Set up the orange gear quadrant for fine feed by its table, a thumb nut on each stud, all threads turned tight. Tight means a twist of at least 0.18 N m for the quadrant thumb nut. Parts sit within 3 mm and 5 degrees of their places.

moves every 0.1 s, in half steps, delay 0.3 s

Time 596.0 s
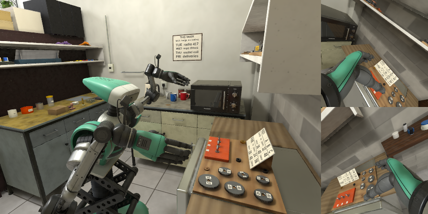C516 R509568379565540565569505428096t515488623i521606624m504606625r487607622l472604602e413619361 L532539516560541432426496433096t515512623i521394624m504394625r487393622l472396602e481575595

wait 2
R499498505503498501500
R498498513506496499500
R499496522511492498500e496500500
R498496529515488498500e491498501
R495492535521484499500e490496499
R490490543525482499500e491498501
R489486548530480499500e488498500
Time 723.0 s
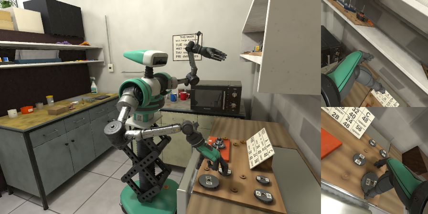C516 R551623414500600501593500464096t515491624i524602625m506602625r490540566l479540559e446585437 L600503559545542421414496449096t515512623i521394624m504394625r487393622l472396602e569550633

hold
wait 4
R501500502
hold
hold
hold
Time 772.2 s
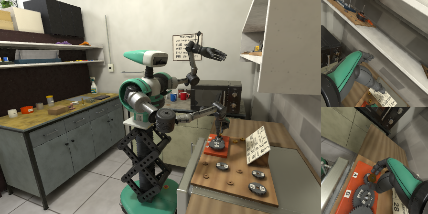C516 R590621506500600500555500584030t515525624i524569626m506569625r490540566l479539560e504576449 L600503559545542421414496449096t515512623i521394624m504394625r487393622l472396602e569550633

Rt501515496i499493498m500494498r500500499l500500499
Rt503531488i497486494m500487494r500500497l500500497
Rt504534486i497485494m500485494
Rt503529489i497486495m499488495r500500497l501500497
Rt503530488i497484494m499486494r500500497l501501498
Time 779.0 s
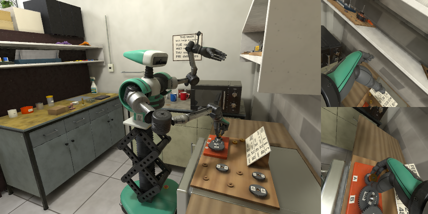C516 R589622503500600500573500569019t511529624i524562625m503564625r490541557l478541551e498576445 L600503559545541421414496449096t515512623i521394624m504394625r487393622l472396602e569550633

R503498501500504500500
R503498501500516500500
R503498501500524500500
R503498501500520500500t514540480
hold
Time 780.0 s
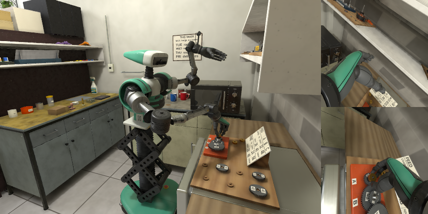C516 R589622503500600500585500553018t510530623i523564625m503560624r490543556l478542551e498574444 L600503558545542421414496449096t515512623i521394624m504394625r487393622l472396602e569550633

Rt498499500i499501500m498501500
R498500504t500499500i499502500m499502500
Rt501499499i499503499m499502499
Rt502495500i499505500m500505500r500499501l500499501
Rt504496500i500504500m501507500r500499502
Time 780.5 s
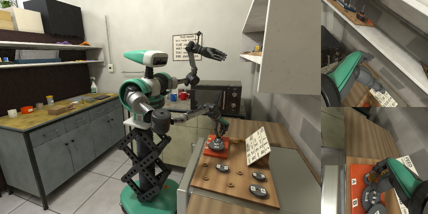C516 R589621503500600500585500552022t509527624i524565625m503562625r490543556l478542551e498574444 L600503559545542421414496449096t515512623i521394624m504394625r487393622l472396602e569550633

Rt505497501i500502501m503505501r500499505l501498505
Rt503500500r500499504l501499504
Rt502501500r500499507l501498504
Rm501500500l500499504
Rt501501500r500499504l500500504
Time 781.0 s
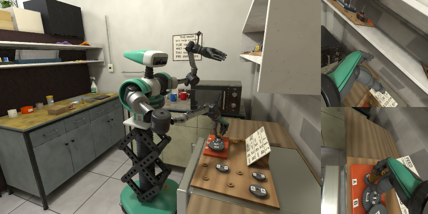C516 R589621503500600500585500552033t513522624i523570625m504569625r490542558l478540553e498574444 L600503559545542421414496449096t515512623i521394624m504394625r487393622l472396602e569550633

Rr500500502l500500502
R500498500
Rt500502500i500496499m500498500
Rt500504500i500494499m500495500
Ri500494500
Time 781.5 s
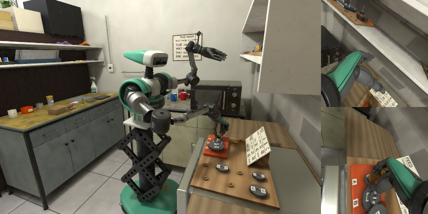C516 R589621503500600500585500552032t515523624i523570626m506570625r490540566l479539559e498574444 L600503559545542421414496449096t515512623i521394624m504394625r487393622l472396602e569550633

Rt500503500m500495500
Rt500499500i500501500m501500500
Rt501509498i500496498m500496498r500500499l500501499
Rt502519494i499491497m500491496r500500497l501501498
Rt502526491i498488496m499488495l501501497
Rr500500497
R500500500i498488496m499488495r500500497l500500498
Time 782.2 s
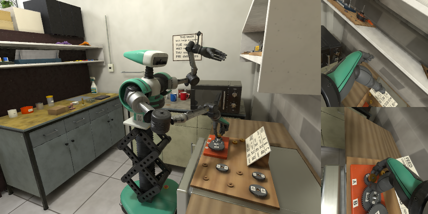C516 R589621503500600500585500552025t515526624i523565625m507566625r490540565l478539559e498574444 L600503559545542421414496449096t515512623i521394624m504394625r487393622l472396602e569550633

Rt502524492l500500498
Rr500500497l500500498
Rl500501498
R500500500500502500500r500501497l500501498
R500500500500516500500
R500500500500530500500l500501498
R500500500500538500500r499501498
R502498499499536498500
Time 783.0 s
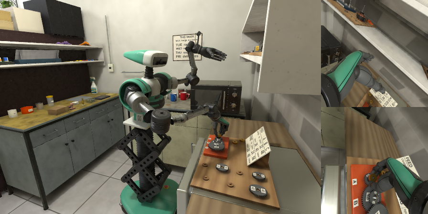C516 R589621503500600500585500552021t515528624i523563625m505564625r490541559l479541553e498574444 L600503559545542421414496449096t515512623i521394624m504394625r487393622l472396602e569550633

R502498499499524498500
Rt507524492r500502499
hold
Rt509525492i498490497
hold
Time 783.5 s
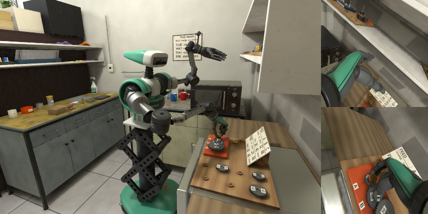C516 R589621504501600500596499528020t511528623i524562624m505564625r490542556l478542551e498575444 L600503559545541421414496449096t515512623i521394624m504394625r487393622l472396602e569550633

hold
R501500497498516501500
R501500497498530501500t510525491
R501500497500524500500
hold
Rt512525491i498489496m500487495
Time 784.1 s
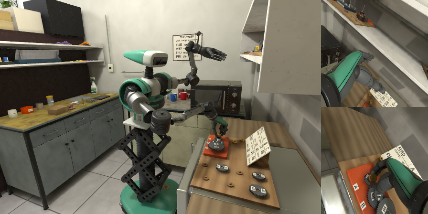C516 R589621503500600500598500520020t511529623i524563625m505565625r490543556l478542551e498575444 L600503559545541421414496449096t515512623i521394624m504394625r487393622l472396602e569550633

hold
hold
R501500497498518501500
R501500497498530501500t513525491e512498509
R502500499500524500500
hold
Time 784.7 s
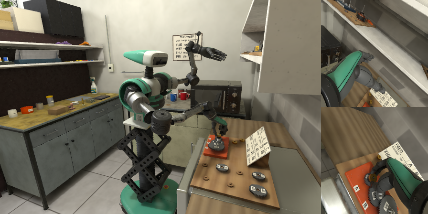C516 R589621503501600500599499514020t511528623i525562625m506565625r490543556l478542551e498576445 L600503559545541421414496449096t515512623i521394624m504394625r487393622l472396602e569550633

R501500495500504500500
Rt496518494m499485494
Rt491515495i498491497m500486495
R497498490
hold
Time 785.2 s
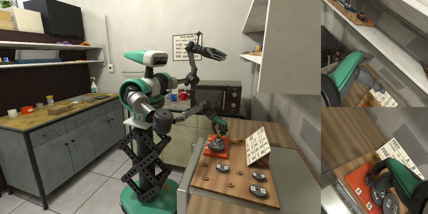C516 R589622504501600500600499500008t528539621i523559624m506564625r490543556l478542551e500576447 L600503559545541421414496449096t515512623i521394624m504394625r487393622l472396602e569550633

hold
R498494497t494513494
R497488502t494506498i499497499m499491496r500499502l500500501
R496480505t492493502i500506501m499500499r500498505l501498505
R494474506498496501500t490479505i501513502m500506500r500496507
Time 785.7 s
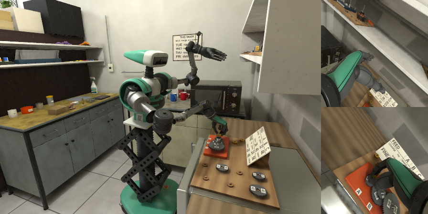C516 R590621505501600500600499499006t527540621i523558624m507564625r490543556l478542551e500576447 L600503559545541421414496449096t515512623i521394624m504394625r487393622l472396602e569550633

R495474503498484501500t489478505i501513502m500507500r500498507l501498506
R497482499501470502500
R500494493501462502500t497495500r500501503l500500503
R502500492502460499500t500499500r500500502
R500502493502460499500
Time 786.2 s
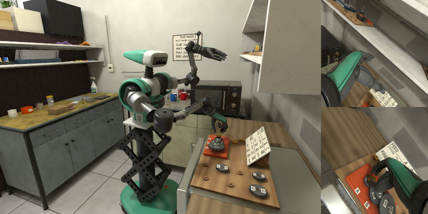C516 R589617505500600499600500506029t516525624i523569625m506569625r490540563l479539557e501574447 L600503559545541421414496449096t515512623i521394624m504394625r487393622l472396602e569550633

R499504494500462500500
R497504495500462500500
R499504494500464500500e498494497
R500502496500476500500
hold
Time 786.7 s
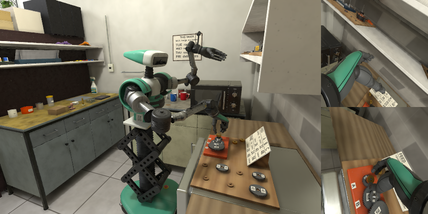C516 R589617504500600500592500540033t515523624i523570625m506571625r490540566l479539559e498573444 L600503559545542421414496449096t515512623i521394624m504394625r487393622l472396602e569550633

R500498500
hold
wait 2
R500508500
R500516500
R498520501
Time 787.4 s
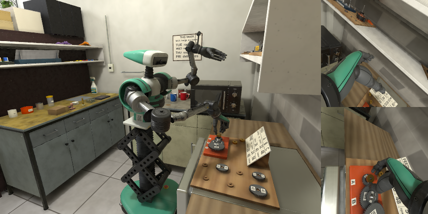C516 R589617503500600499585500552033t515523624i523570625m506571625r490540566l479539559e498573444 L600503559545542421414496449096t515512623i521394624m504394625r487393622l472396602e569550633

R498518501t500503500i500497500m500497500
R498512501t500506500i500495500m500495500
R500506500i500495500
Rt500505500i500495500m500495500
Rt500499500i500494500m501500500
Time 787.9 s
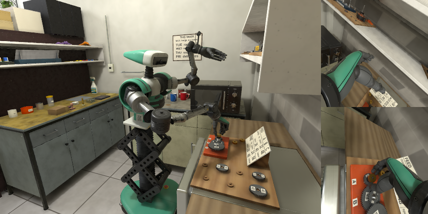C516 R589620503500600499585500552033t515523624i523570625m506571625r490540566l479539559e498574444 L600503559545542421414496449096t515512623i521394624m504394625r487393622l472396602e569550633

Rt500504499i500498499m500498499
Rt501512497i499496498m500495498r500501498l500500498
Rt501518495i499494497m499492497r500500497
Rt501514496i499494498m500495498r500500497l501500497
Rm500494498r500500497
Rr500500497l501501498
Rt501514497i499493499r500500497l501501498
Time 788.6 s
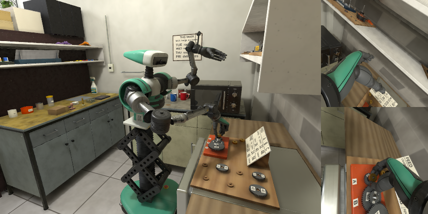C516 R589622503500600499585500552022t515528624i524565625m506566625r490541564l478539558e498575444 L600503559545542421414496449096t515512623i521394624m504394625r487393622l472396602e569550633

Rt501514496r500500497l500500498
R500498500501502502500t501515496i499493498l500500498
R500498500500514500500m499493498r500501497l500500498
R500498500500526500500i499492498l500501498
R500498500500534500500t501516495l500501498
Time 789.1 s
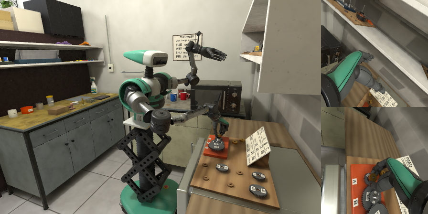C516 R589622503500600499585500552022t516528624i524565626m506566625r490540560l479540554e498575444 L600503559545542421414496449096t515512623i521394624m504394625r487393622l472396602e569550633

R500500500500536500500t502516495m500493497r499501499
R502500499499536498500t504517495i498492497m500492497r499501499l500501499
R502498499499534498500t506518495
R502498499500522500500r500501499
Rt508518495
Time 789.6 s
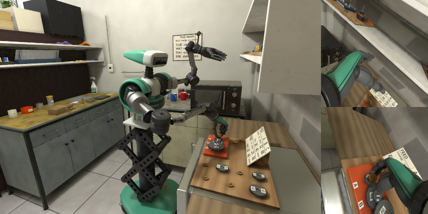C516 R589622503500600500596500529021t512529624i524564625m506565625r490541557l478541551e497575444 L600503559545541421414496449096t515512623i521394624m504394625r487393622l472396602e569550633

hold
Rt510519495r500501500
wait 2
R501498497500516500500
R501498497500530500500t511519494e510498506
R501500497500524500500
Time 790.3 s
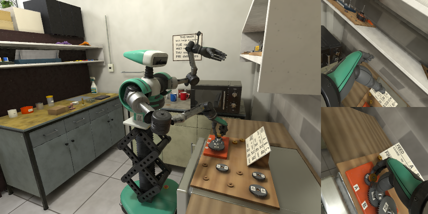C516 R589622503500600500598500517021t511528624i524563625m506565625r490543556l478542551e498576445 L600503559545541421414496449096t515512623i521394624m504394625r487393622l472396602e569550633

R499500503500510500500i498490497
hold
hold
hold
Rt505510498i499494499m500497499
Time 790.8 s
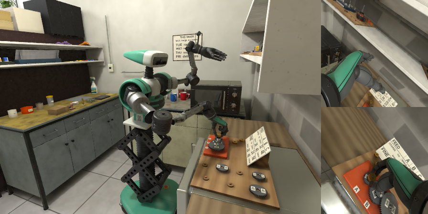C516 R589622502500600500600500503021t513529624i524565625m506563624r490543556l478542551e499576445 L600503558545542421414496449096t515512623i521394624m504394625r487393622l472396602e569550633

Rt500501500i500500501m500499500
Rt500499500i500501500m500501500
Rt501499500i500502500m500502500
Rt501498500i500502500m500503500
Rt501498500i500503500m500503500
Rt501498500m500503500
hold
